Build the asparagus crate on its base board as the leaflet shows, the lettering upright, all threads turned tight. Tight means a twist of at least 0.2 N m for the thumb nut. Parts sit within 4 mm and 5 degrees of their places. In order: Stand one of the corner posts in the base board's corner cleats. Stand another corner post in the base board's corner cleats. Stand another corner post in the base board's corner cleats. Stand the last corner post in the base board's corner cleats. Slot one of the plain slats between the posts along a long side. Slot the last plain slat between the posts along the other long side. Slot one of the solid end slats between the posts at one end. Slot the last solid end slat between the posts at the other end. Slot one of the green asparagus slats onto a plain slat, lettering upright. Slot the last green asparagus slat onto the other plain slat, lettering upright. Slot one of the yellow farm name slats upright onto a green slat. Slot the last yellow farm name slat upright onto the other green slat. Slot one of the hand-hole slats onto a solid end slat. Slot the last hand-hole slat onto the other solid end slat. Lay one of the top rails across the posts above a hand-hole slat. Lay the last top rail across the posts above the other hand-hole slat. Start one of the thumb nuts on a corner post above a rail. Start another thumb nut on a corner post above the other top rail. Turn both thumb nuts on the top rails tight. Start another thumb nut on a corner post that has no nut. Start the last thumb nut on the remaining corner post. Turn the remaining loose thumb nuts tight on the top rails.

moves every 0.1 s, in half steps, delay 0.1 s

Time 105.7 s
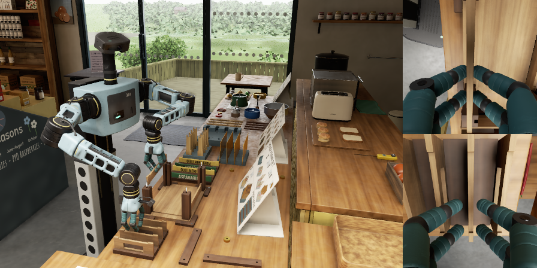C520 R432701533500600500475500403016t519484631i519516631m481516631r481484631e366609546 L444678613501600504597500475001t519509630i519492631m481491631r481509630e477618681

hold
hold
hold
L501498504
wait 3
L499500503
L499502503499500503500
L499502503501498504500
L501504502502498506500
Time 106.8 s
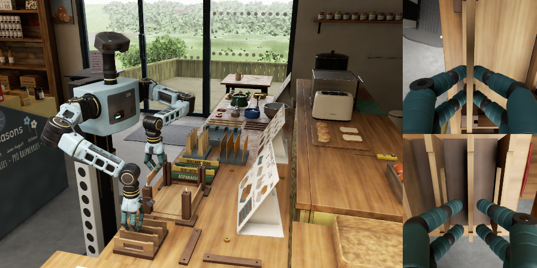C520 R432701533500600500475500403016t519484631i519516631m481516631r481484631e366609546 L445678614501600504597500475001t519509630i519492631m481491631r481509630e477618681

L501504502
L499506503499500503500
L499508503
L499508503
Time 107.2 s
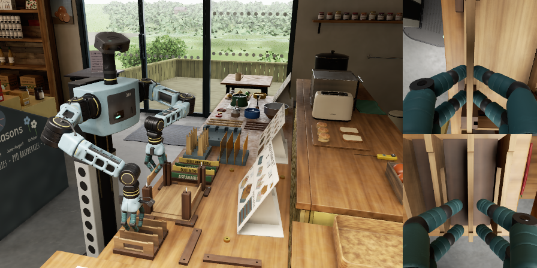C520 R432701533500600500475500403016t519484631i519516631m481516631r481484631e366609546 L445679613498600504597503476001t519509630i519492631m481491631r481509630e477619681

L498506501
L497506499
L498506501497500499500
L499506503496500501500
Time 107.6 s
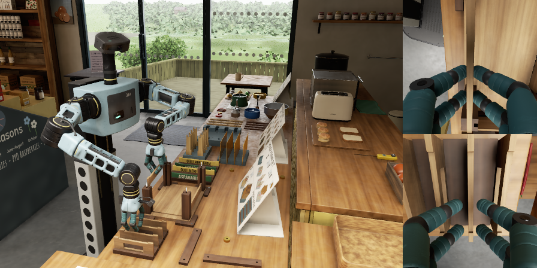C520 R432701533500600500475500403016t519484631i519516631m481516631r481484631e366609546 L445680613498600504597503476001t519509630i519492631m481491631r481509630e477620681

L501510504
L501514504496500501500
L498514504
L498508504
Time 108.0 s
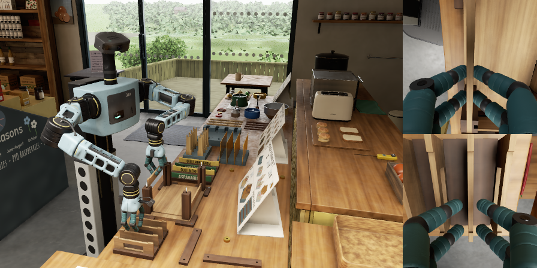C520 R432701533500600500475500403016t519484631i519516631m481516631r481484631e366609546 L445682613498600502597503476001t519509630i519492631m481491631r481509630e477621682

hold
hold
hold
L499516503
L499536503
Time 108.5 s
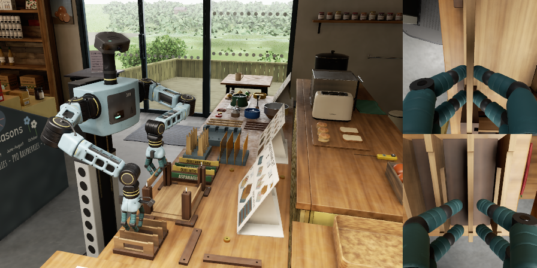C520 R432701533500600500475500403016t519484631i519516631m481516631r481484631e366609546 L445683613498600501597502475001t519509630i519492631m481491631r481509630e477621682

L499562503
L499580503
L499592503
L499596503
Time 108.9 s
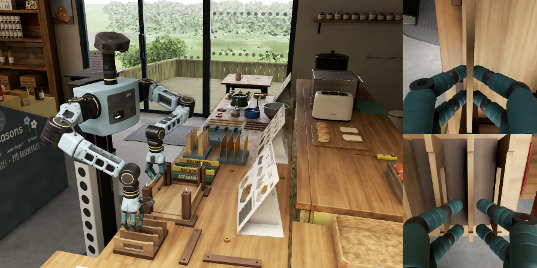C520 R432701533500600500475500403016t519484631i519516631m481516631r481484631e366609546 L445692613498600501597503475001t519509630i519492631m481491631r481509630e476625682

L499588503
L499576506
L499556503
L501540504t500481490i500533476r500468478
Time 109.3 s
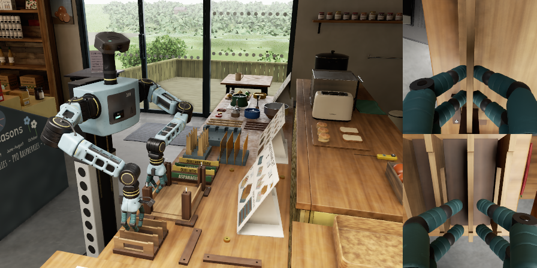C520 R432701533500600500475500403016t519484631i519516631m481516631r481484631e366609546 L445706613497600502597503475001t519509630i519492631m481491631r481509630e473632682

L499522503
hold
hold
hold
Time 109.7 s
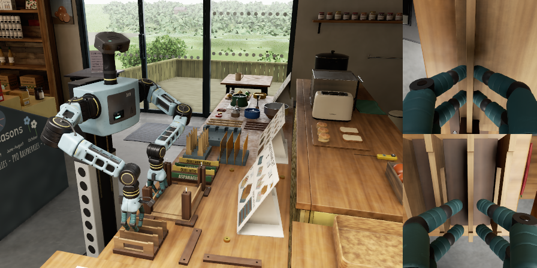C520 R432701533500600500475500403016t519484631i519516631m481516631r481484631e366609546 L445712613498600501597503475001t519509630i519492631m481491631r481509630e472634681

Lt500485493i500526484m500526485r500475485
Lt500495498i500510496m500509496r500491496
Lt500501500i500499500m500499500r500501500
Lt500503500i500497500m500497500r500503500
Lt500504500i500496500m500496500r500504500
hold
Li500497500m500497500
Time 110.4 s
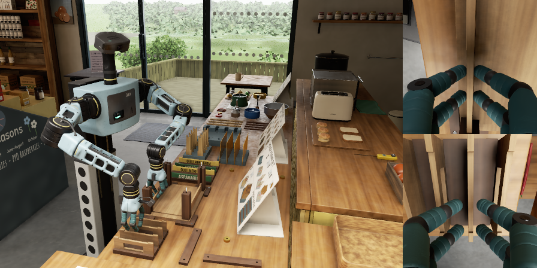C520 R432701533500600500475500403016t519484631i519516631m481516631r481484631e366609546 L445712613498600501597503475008t519512630i519488631m481488631r481512631e472634682

Li500497500m500497500r500502500
R499500503 Lt500501500r500502500
R497508502
R497518502500502500500 L499496503t500501501i500499500m500499500
R497528502 L499482503t500501501
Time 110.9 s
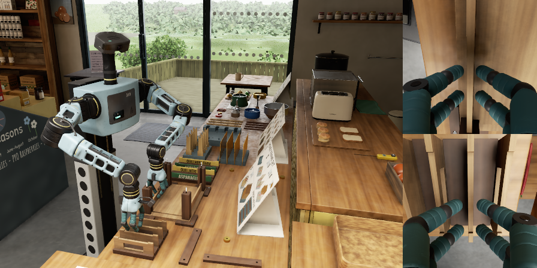C520 R432701533500600500475500403016t519484631i519516631m481516631r481484631e366609546 L445712613498600501597502475014t519515630i519485631m481485631r481515631e472634681

R498534501 L499464503
R498532501 L502434506500502500500
R499528503t500505500i500495500m500495500r500505500 L505408514500508500500
R499518503 L514388527498520501500
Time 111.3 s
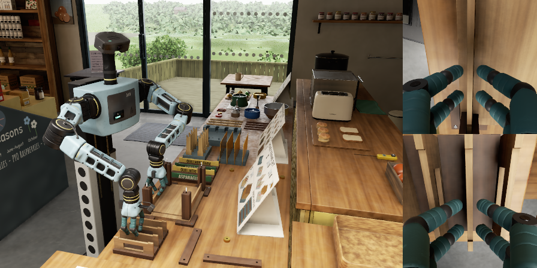C520 R432706532500600500475500403016t519484631i519516631m481516631r481484631e368611546 L445707614498600501597502475015t519516631i519484631m481484631r481516631e473632682

Rt500506500i500494500m500495500 L523384545498534501500
Rt500506500i500494500m500495500r500505500 L535392563500552500500
Rt500506500i500495500m500495500r500505500 L545404581500566500500
Rt500502499i500498499m500498499r500501499 L555424596500578500500
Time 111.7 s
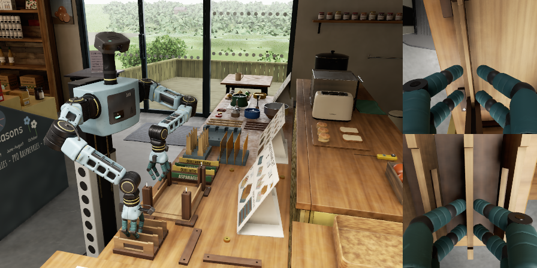C520 R432709532500600500475500403005t519489632i519511632m481511631r481489631e369612546 L448689619498600500592502460015t519516631i519484631m481484631r481516631e480623689

Rt500510495i500485493m500485493r500513494 L560440607500586500500
Rt500518489i500472483m500472483r500525484 L565456613501592497500
Rt500523485i500465475m500466476r500533477 L567468617501596497500
Rt500522486i500466476r500532478 L568484618501598497500
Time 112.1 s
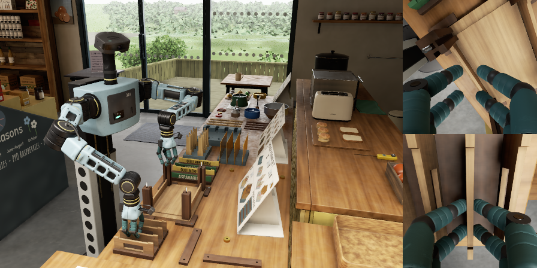C520 R432709532500600500475500403002t519491631i519510631m481509631r481491630e369612546 L458678635498600499565501424015t519516631i519484631m481484631r481516631e487616706

Rt500522487m500467477r500531479 L566500619502598499500
Ri500467477 L566526615502594499500
L560552607502588499500
L549582587502572499500
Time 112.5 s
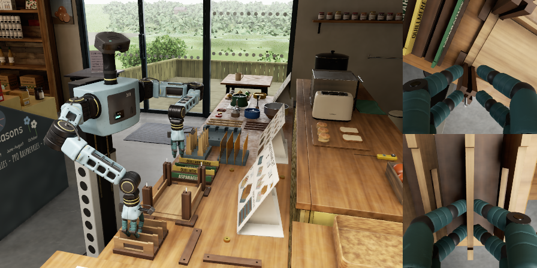C520 R432709532500600500475500403001t519492630i519509631m481509631r481491630e369612546 L469677653500600499516499401015t519516631i519484631m481484631r481516631e487614727

L537602569502556499500
L525612548500538500500e487530531
L514612532499524498500e492534506
L508594519e497526495
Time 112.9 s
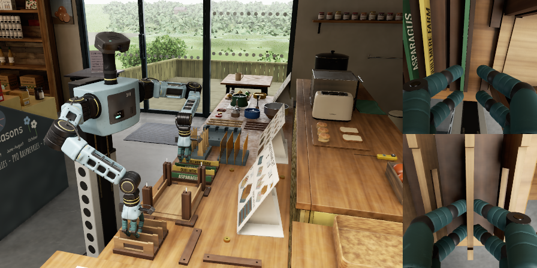C520 R432709533500600500475500403001t519492630i519509631m481509631r481491630e369612546 L476692665499600500481500402015t519516631i519484631m481484631r481516631e484618739

L502570511499506498500e499522491
L501540504e499518491
Le499510496
L498506501
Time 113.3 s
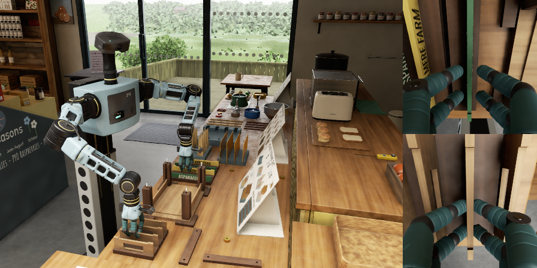C520 R432709533500600500475500403001t519492630i519509631m481509631r481491630e369612546 L477705667500600500475500403015t519516631i519484631m481484631r481516631e484622738

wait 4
Rt500521488
hold
hold
R498480504 L513494505
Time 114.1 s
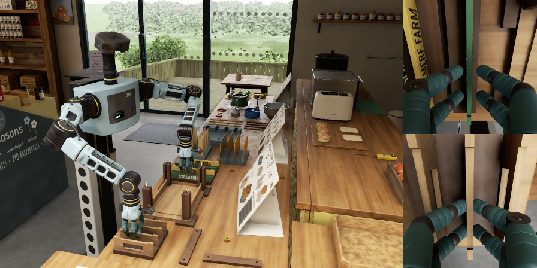C520 R432709533500600500475500403001t519492630i519509631m481509631r481491630e369612546 L477706667500600500475500403015t519516631i519484631m481484631r481516631e484622738

R498458504 L529488511
R499424503 L556478522
R499396506 L579470531
R502374511e468460500 L601464538
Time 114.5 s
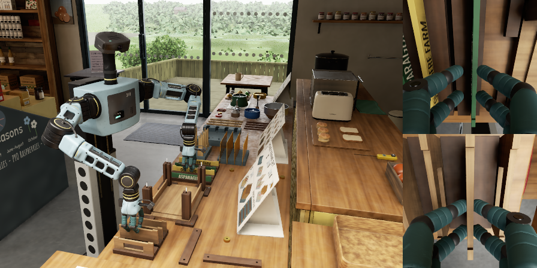C520 R432701533500600500475500403001t519492630i519509631m481509631r481491630e366610546 L483704669500600500475500403015t519516631i519484631m481484631r481516631e483621740

R504364517e470456501 L609460540
R506362527 L609460540
R511364538 L602462540
R516372556 L582468532
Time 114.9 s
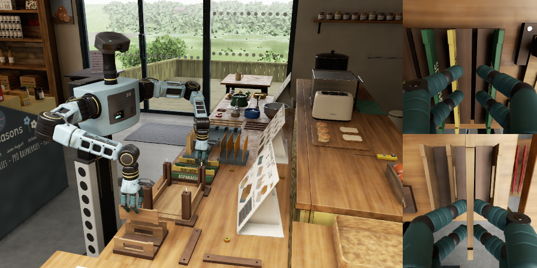C520 R433680536501600500475500403001t519492630i519509631m481509631r481491630e360604546 L500698675499600500475500403015t519516631i519484631m481484631r481516631e482618745

R522384575 L560476525
R530408598 L535486515
R534432615500500500500
R540462627e556466508
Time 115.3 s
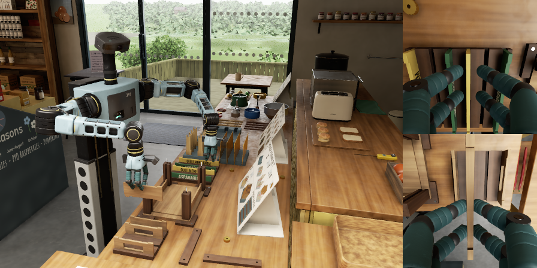C520 R437662548501600500475500403001t519492630i519509631m481509631r481491630e360599547 L510694679499600500475499403015t519516631i519484631m481484631r481516631e482616746

R542486633
R543504638
R544512639502500499500
R543514638501500497500
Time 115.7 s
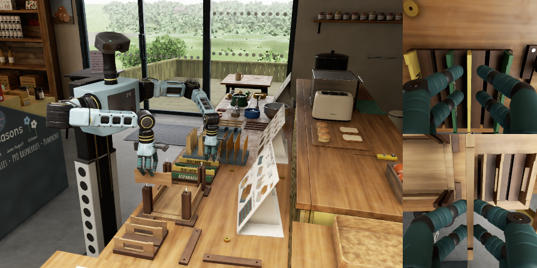C520 R445660569501600499475499403001t519492630i519509631m481509631r481491630e370594548 L511694679500600500475500403015t519516631i519484631m481484631r481516631e482616746

R543516638
R543516638e601486538
R544516639e605486548
R544516639502498496500e607490558
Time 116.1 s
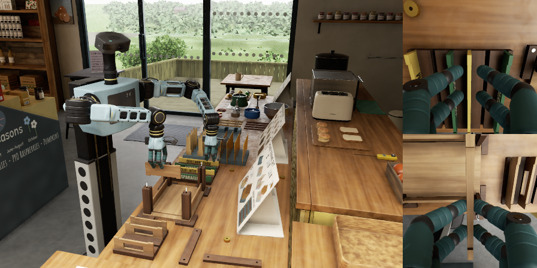C520 R452662591502600498475499403001t519492630i519509631m481509631r481491630e385592552 L511694679500600500475500403015t519516631i519484631m481484631r481516631e482616746

R544516639
R541516639
R541516639502500496500t500520489i500466476
R541516639
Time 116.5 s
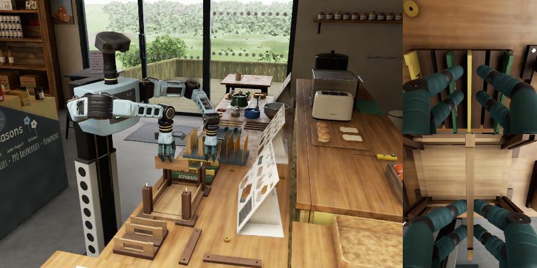C520 R460665613502600498475499403001t519492630i519509631m481509631r481491630e402590562 L511694679500600500475500403015t519516631i519484631m481484631r481516631e482616746

R543518638
R540522635501500497500
R537526622
R527528597e551518582
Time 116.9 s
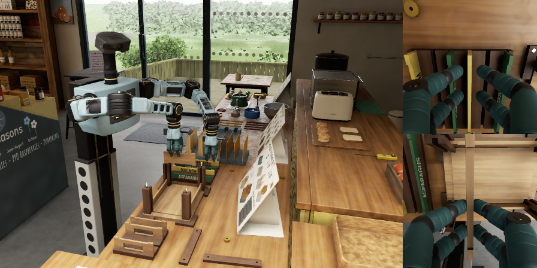C520 R467668634503600498475499403001t519492630i519509631m481509631r481491630e417592577 L511694679500600500475500403015t519516631i519484631m481484631r481516631e482616746

R517526568502500496500
R509518538
R502510518
hold
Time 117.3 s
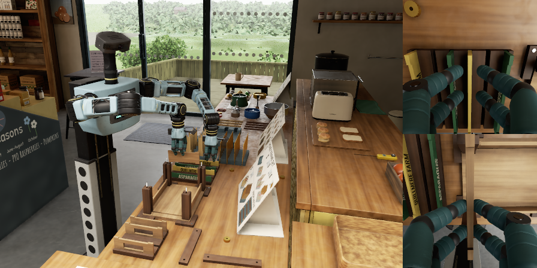C520 R471672645504600498475499403001t519492630i519509631m481509631r481491630e423595588 L511694679500600500475500403015t519516631i519484631m481484631r481516631e482616746

hold
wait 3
L496498498
R495500496
hold
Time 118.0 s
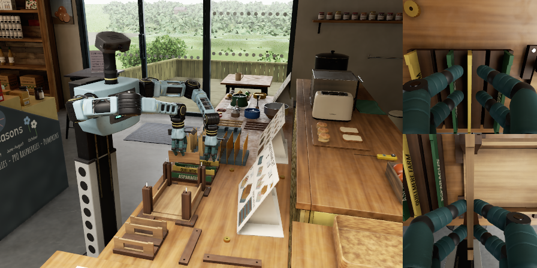C520 R471672646505600499475500403001t519492630i519509631m481509631r481491630e424595588 L511694679500600500475500403015t519516631i519484631m481484631r481516631e482616746

hold
hold
hold
R499500498498500501500
R499502498
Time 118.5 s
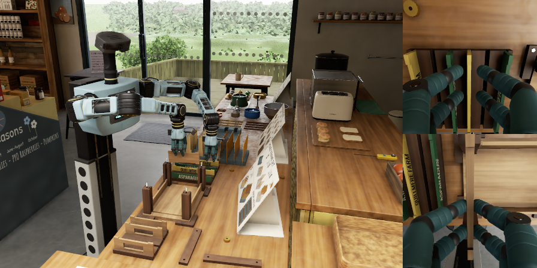C520 R471673645505600499475500403001t519492630i519509631m481509631r481491630e424595588 L511694679500600500475500403015t519516631i519484631m481484631r481516631e482616746

R499504498497500502500
R499504498496500501500
R499506498496500501500
R497506499
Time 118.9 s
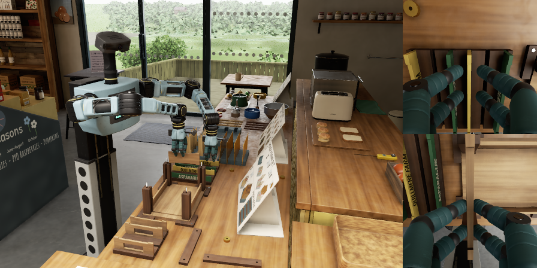C520 R471673645503600497475498403001t519492630i519509631m481509631r481491630e424595589 L511694679500600500475500403015t519516631i519484631m481484631r481516631e482616746

R497508499
R496508498
R494506499
R494504499501500502500t500520490i500466475m500466476
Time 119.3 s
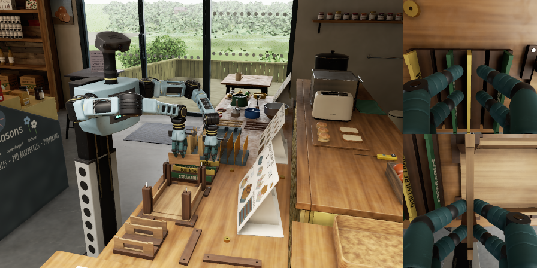C520 R471675645503600496475497403001t519492630i519509631m481509631r481491630e425596590 L511694679500600500475500403015t519516631i519484631m481484631r481516631e482616746

R496504501502500503500
R497506499501500504500
R500510500502500506500
R502514499502500506500
